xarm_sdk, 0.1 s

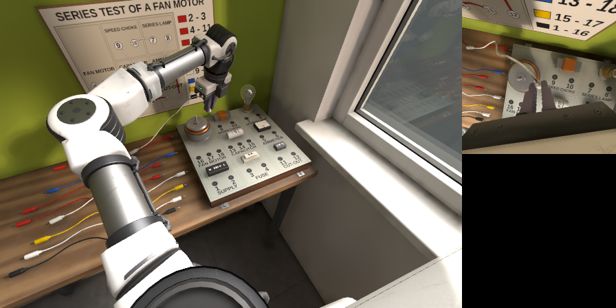R 828 -171 154, 22 14 -96, 49 -87 -2, 11. Base. Camera 244 -29 567, 63 -24 -74, -35 -94 0
arm.set_servo_cartesian([827.8, -171.1, 154.1, -179.0, -15.4, 28.8])
arm.set_gripper_position(86)
base.move(0.0, 0.0, 0.0)

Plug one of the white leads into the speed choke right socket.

arm.set_servo_cartesian([825.8, -225.8, 143.2, -179.9, -27.8, 17.1])
arm.set_gripper_position(0)
base.move(0.1, 0.0, 0.0)
